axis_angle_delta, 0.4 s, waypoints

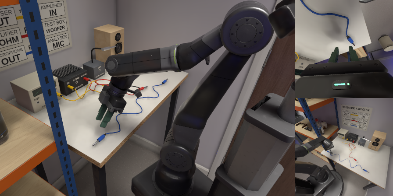R 313 159 66, 9 46 -88, -98 18 0, 33. Camera -209 439 573, 59 -57 -56, -66 -75 7

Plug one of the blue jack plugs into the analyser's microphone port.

position: -2.4 0.6 -2.0; rotation: 0.00 0.00 1.00 6.8
